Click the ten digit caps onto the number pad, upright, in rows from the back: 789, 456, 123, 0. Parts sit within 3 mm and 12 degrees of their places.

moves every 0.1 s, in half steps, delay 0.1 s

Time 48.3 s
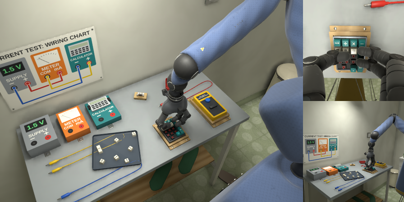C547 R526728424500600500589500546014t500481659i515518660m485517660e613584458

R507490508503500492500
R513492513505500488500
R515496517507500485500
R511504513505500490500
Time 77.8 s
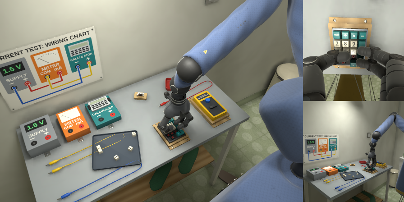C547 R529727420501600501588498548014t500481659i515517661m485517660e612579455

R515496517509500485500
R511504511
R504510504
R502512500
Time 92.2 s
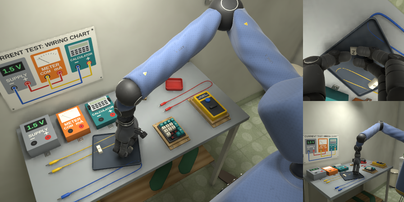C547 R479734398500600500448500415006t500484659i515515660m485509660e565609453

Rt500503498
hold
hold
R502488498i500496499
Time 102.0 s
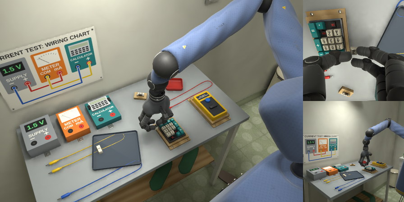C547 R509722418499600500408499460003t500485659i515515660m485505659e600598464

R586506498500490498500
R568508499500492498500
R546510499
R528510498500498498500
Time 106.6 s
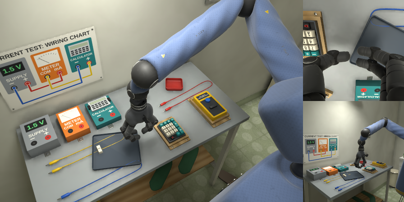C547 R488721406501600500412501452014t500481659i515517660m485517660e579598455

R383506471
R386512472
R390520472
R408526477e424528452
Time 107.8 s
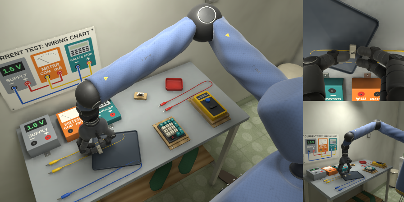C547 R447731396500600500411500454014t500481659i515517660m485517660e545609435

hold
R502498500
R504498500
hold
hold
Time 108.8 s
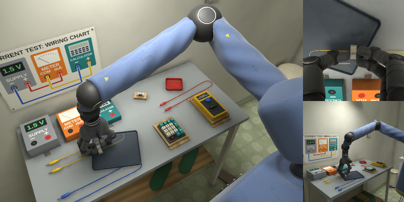C547 R448733396500600500412500453014t500481659i515517660m485517660e544610436

R502504500
hold
hold
Rt500504500i500496500m500496500
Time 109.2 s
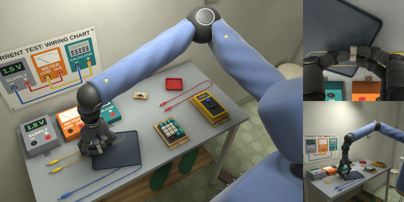C547 R448734396500600500412500453014t500481659i515517660m485517660e544611436

Rt500505500i500495500m500495500
Ri500495500m500495500
Rt500499500i500498500m500499500
Rt500501498i500498498m500498498
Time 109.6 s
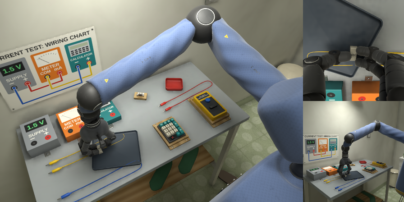C547 R448734396500600500412500453008t500484659i515514661m485514661e544611436

Rt500502498
Ri500498499m500498499
Rt500503499
hold
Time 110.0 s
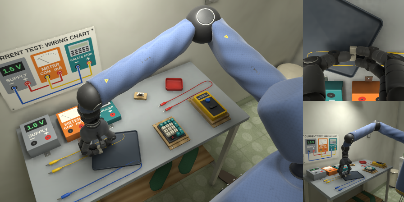C547 R448734396500600500412500453008t500483658i515514660m485514660e544611436

hold
R504486500500498500500
R512472499500494500500
R536460503500482500500
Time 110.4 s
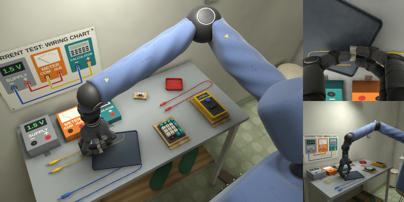C547 R449732396500600500413500451008t500483659i515514661m485514660e545609437

R561456508500468500500e551450516
R587458514500450500500
R605466516500436498500
R614476518500430498500
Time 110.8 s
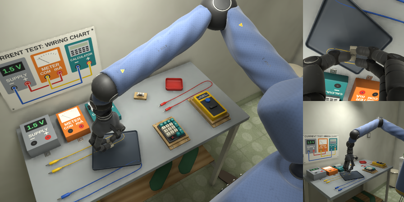C547 R462725398499600500429500430008t500483659i515514661m485514660e555600440

R614482518500428498500e589452532
R614488518500426498500e588454528
R616492517500426498500e592458527
R618496517500428498500e592466527
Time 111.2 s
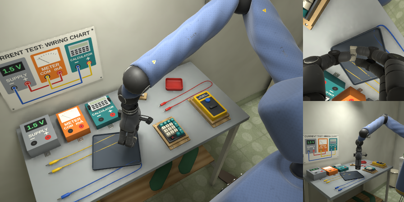C547 R486722402499600500474500404008t500483659i515514661m485514660e574590446

R616498517500428498500e592472525
R614500518500430498500e592476523
R610504518500434498500e590482521
R597506515500444498500e578488518
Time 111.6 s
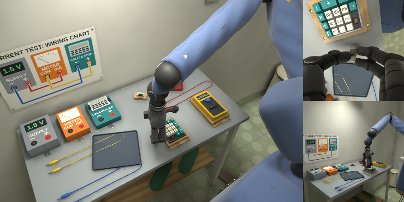C547 R510722407499600500524500403008t500483659i515514661m485514660e594583452

R579508510500458498500
R553510508500474498500
R530508504500486498500
R512504499
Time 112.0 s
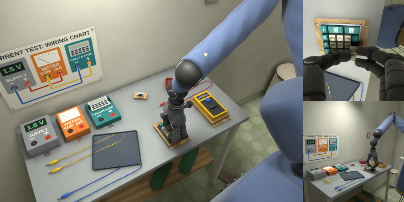C547 R525724409499600500550500413008t500483659i515514661m485514660e608581455

R504500498502498498500
hold
hold
hold
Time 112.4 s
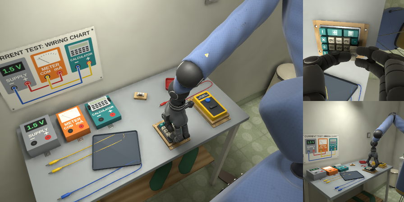C547 R526724409500600500551500414008t500483659i515514661m485514660e609581455

hold
R498498498
R496498496
hold
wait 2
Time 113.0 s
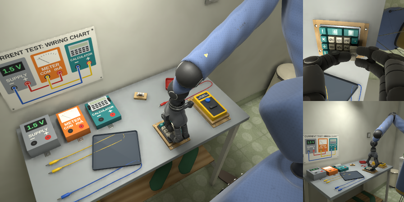C547 R526724409500600500551500414008t500483659i515514661m485514660e608581455

R500506498
R502514498
R502516498
R500512498m500499500
Rt500501500i500499500
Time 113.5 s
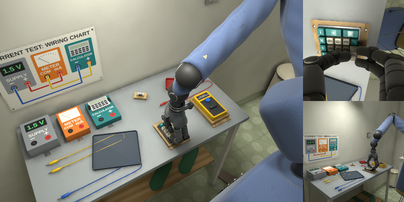C547 R526727409500600500551500414008t500483659i515514661m485514660e607583456

Rt500499500i500501500m500501500
Rt500497500i500502500m500502500
Ri500503500m500503500
Ri500503500m500503500
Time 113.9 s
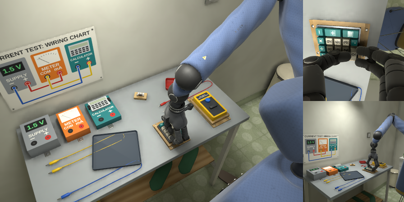C547 R526728409500600500551500414010t500483659i515515661m485515661e607583456

hold
hold
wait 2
R502496494496500498500
R505492488494500496500
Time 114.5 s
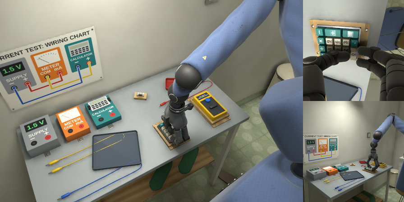C547 R526727409501600499551499414014t500481659i515518661m485518661e607584457

R509492481489500493500e508506505
R510496477485500491500e507510510
R507504483e503516512
R503510492496500496500e499516512
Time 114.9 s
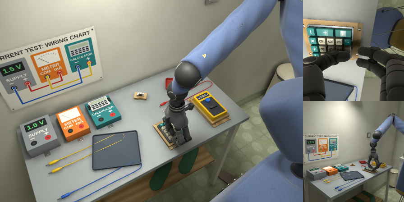C547 R528727406505600492551491414014t500481659i515518661m485518661e608584458

R500514496e495514508
R500514496i500500499e495512508
Re496510506
hold
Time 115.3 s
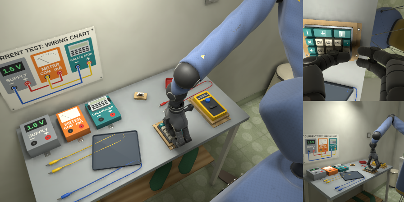C547 R528728406505599491550490414013t500482656i515518660m485518661e607586459

Rt500499503
Rt500499504
R502506494t500493504i500505500m500505499
R502496496502500502500t500482504i500513500m500513499
R500482498504500504500t500473509i500521508m500521507
R492456507506500504500t500467512i500518509m500516508
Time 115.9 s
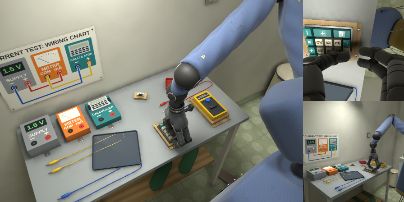C547 R528728405505600492551491414022t500478657i515522660m485522660e608586458

R485432517508500503500m500511507e526454474
R476416530508500505500t500496503e534446467
R471412538508500505500t500508500e536450467
R473422538t500510499
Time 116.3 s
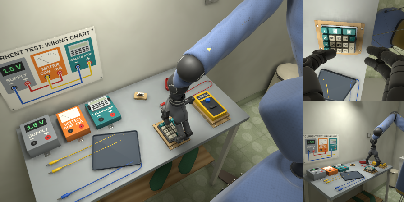C547 R525716409501600498551497414070t500447669i515540669m485539668e613577453

R476434534t500507498
R484454521t500503499
R491468509
R496482500
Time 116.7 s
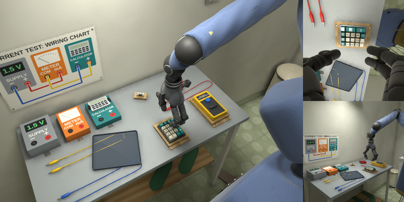C547 R521702417500600499551499414059t500458668i515540669m485540669e618571449

hold
hold
hold
hold
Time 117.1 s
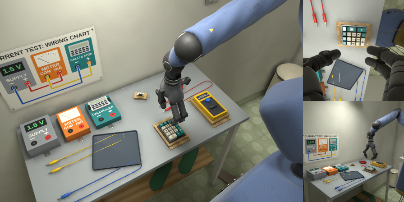C547 R520700417500600499551500414059t500458668i515540669m485540669e619570448

hold
hold
hold
hold
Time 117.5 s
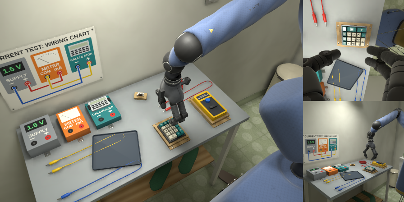C547 R520700417500600499551500414059t500458668i515540669m485540669e619570448

hold
hold
hold
hold
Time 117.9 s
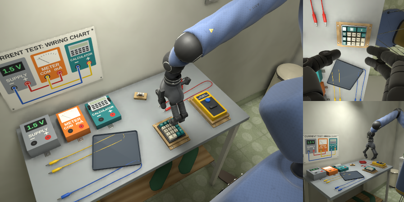C547 R520700417500600499551500414059t500458668i515540669m485540669e619570448

done
